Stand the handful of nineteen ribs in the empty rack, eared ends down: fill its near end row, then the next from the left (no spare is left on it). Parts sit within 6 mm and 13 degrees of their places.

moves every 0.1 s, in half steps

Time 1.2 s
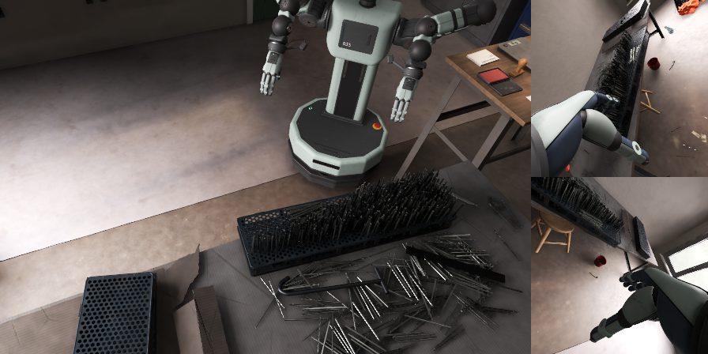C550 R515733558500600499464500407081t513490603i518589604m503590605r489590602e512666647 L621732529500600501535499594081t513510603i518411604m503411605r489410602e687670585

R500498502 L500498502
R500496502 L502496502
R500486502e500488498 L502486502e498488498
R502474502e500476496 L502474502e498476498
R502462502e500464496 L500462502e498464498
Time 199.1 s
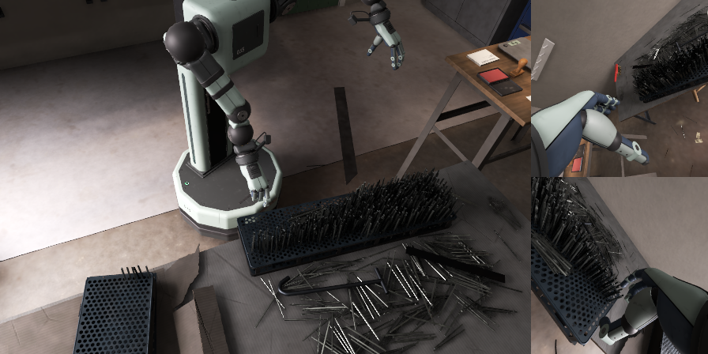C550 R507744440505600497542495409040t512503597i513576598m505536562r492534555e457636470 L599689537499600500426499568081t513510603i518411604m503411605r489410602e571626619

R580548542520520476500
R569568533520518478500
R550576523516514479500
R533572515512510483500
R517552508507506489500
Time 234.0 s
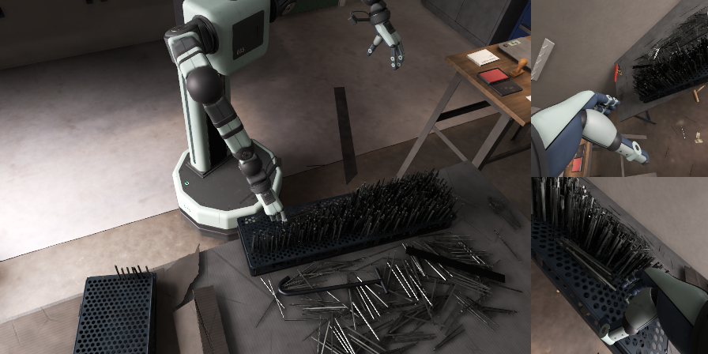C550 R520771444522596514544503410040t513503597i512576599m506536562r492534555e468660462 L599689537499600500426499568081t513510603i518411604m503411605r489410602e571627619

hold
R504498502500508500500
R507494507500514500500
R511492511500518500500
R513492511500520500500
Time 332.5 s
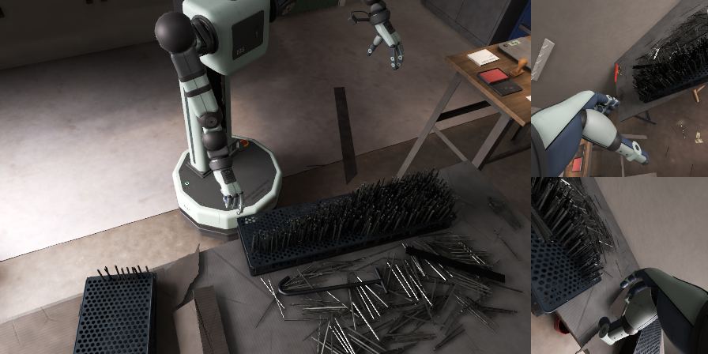C550 R488742432495599485551489414040t512503598i513575598m505536562r492534555e454632473 L599689537499600500426499568081t513510603i518411604m503411605r489410602e571627619

R598500548520516480500
R596510548520516480500
R592524545520516480500
R582548540520516480500
R571568531518516480500
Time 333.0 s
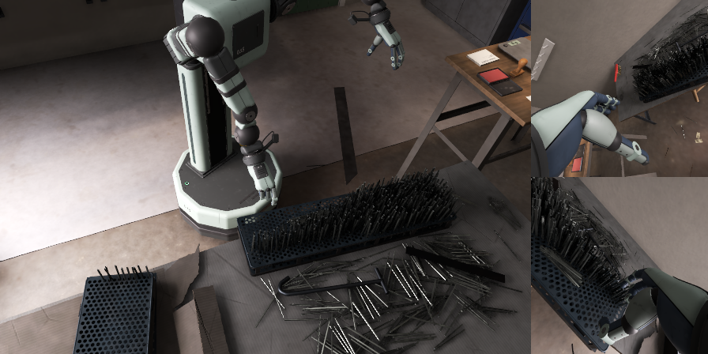C550 R513748444513599502537497407040t512503598i513575598m505536562r492534555e470637473 L599689537499600500426499568081t513510603i518411604m503411605r489410602e571627619

R552578521516514483500
R535572513511510487500
R519552508507506491500
R508530505505504494500
R504514502502502496500
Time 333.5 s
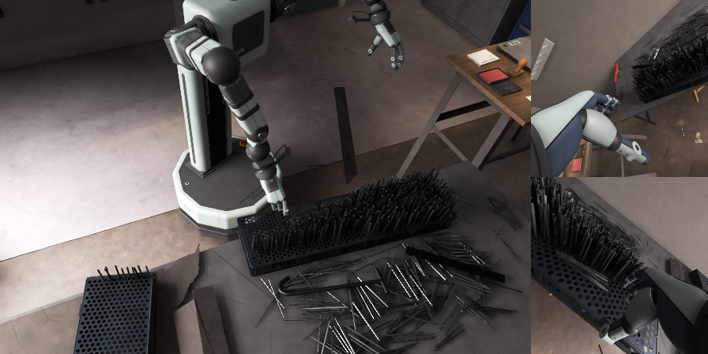C550 R523764447523597510528503404040t512503598i513575598m505536562r492534555e478651469 L599689537499600500426499568081t513510603i518411604m503411605r489410602e571627619

R500508502
R500504500
hold
hold
R498498502
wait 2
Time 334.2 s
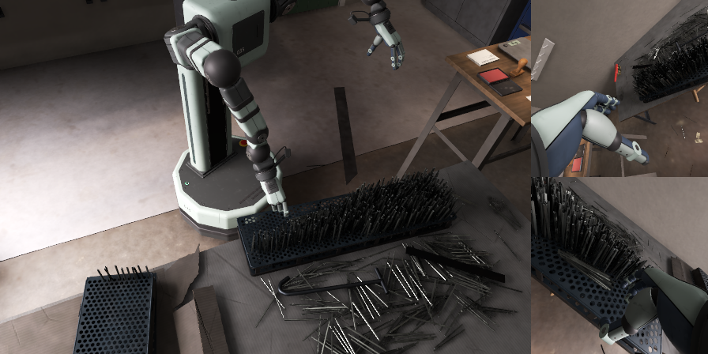C550 R523765448524597510528503404040t512503598i513575598m505536562r492534555e478653469 L599689537499600500426499568081t513510603i518411604m503411605r489410602e571627619

hold
hold
hold
R498500500
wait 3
R510512505500498500500
R521522510500494500500
R525528510500494500500
R521524508500496500500
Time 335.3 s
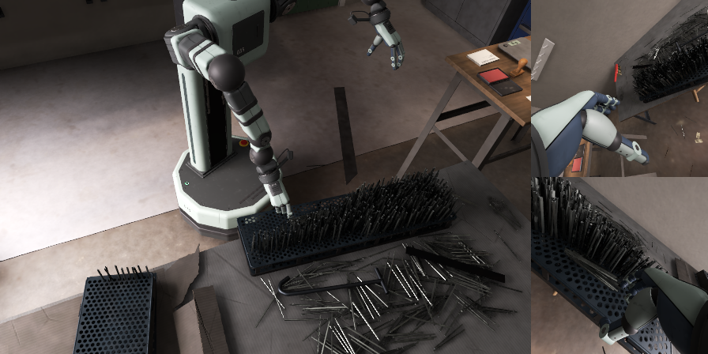C550 R526769449523597511531503405040t512503598i513575598m505536562r492534555e481657469 L599689537499600500426499568081t513510603i518411604m503411605r489410602e571627619

R511518507
R504512504500498498500
R500506502
hold
R500500500
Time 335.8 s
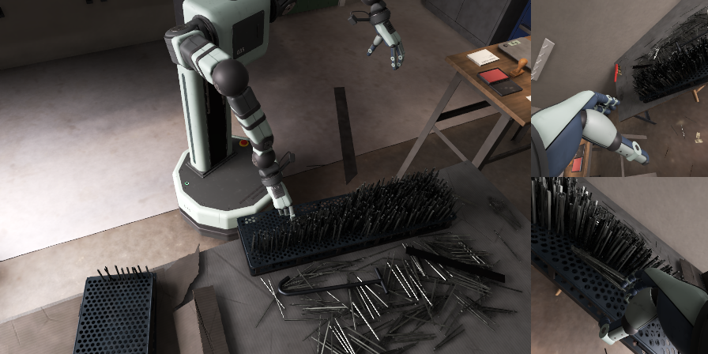C550 R528772450524596512532503405040t512503598i513575598m505536562r492534555e483660469 L599689537499600500426499568081t513510603i518411604m503411605r489410602e571627619

hold
hold
hold
R498504502
R500508502
R500508502
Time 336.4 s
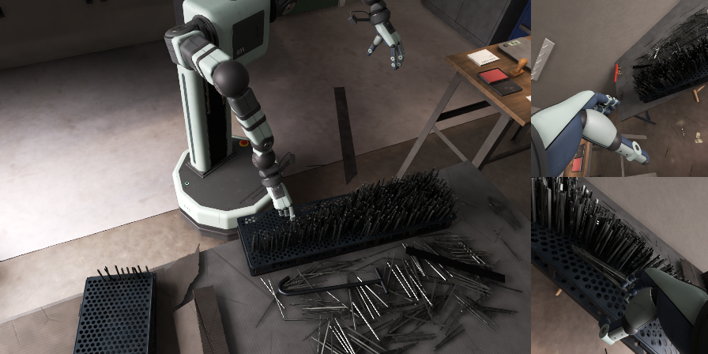C550 R528773450524596511532503405040t512503598i513575598m505536562r492534555e483661469 L599689537499600500426499568081t513510603i518411604m503411605r489410602e571627619

R500506504500502500500
R497506506500504502500i500501500
R497506508502504502500
R497506508502504500500
R497506508502504500500
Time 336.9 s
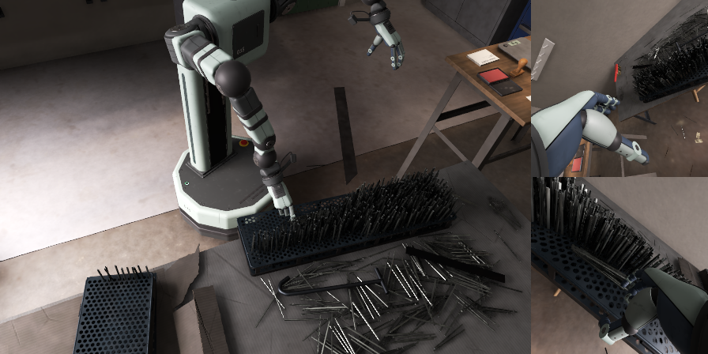C550 R529773450524597510530502404041t512503598i513577598m505536562r492534555e484661470 L599689537499600500426499568081t513510603i518411604m503411605r489410602e571627619

R499506510502506500500
R499506512502508500500i500498501
R499504514502510500500
R496504516502510502500i500497501
R496504516502510502500i500497501
